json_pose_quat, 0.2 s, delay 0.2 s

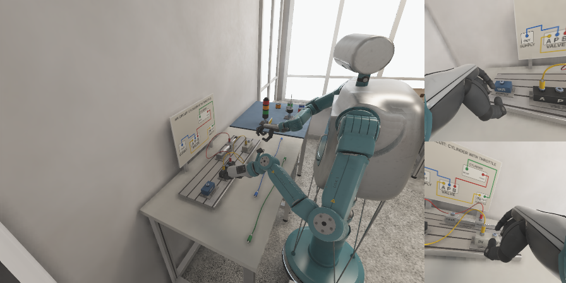R 474 -120 972, 50 33 -80, 85 -37 38, 13, tips 17 27 106, 18 67 108, 6 43 74. L 478 293 971, 45 -28 -85, -76 -62 -20, 13, tips 17 -27 106, 18 -67 107, 7 -43 74. Base. Camera 140 937 1589, 48 -73 -49, -86 -50 -9
{"right": {"position": [0.474, -0.120, 0.972], "rotation": [0.018, 0.765, 0.561, 0.315], "gripper": 0.013, "thumb": [0.017, 0.027, 0.106], "index": [0.018, 0.067, 0.108], "middle": [0.006, 0.043, 0.074]}, "left": {"position": [0.478, 0.293, 0.971], "rotation": [0.021, 0.856, -0.437, 0.274], "gripper": 0.013, "thumb": [0.017, -0.027, 0.106], "index": [0.018, -0.067, 0.107], "middle": [0.007, -0.043, 0.074]}, "base": [0.000, 0.000, 0.000]}

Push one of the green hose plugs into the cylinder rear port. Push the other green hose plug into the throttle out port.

{"right": {"position": [0.428, -0.121, 0.972], "rotation": [0.065, 0.724, 0.653, 0.215], "index": [0.017, 0.067, 0.108]}, "left": {"position": [0.428, 0.349, 0.972], "rotation": [-0.034, 0.865, -0.480, 0.142], "middle": [0.007, -0.044, 0.074]}}
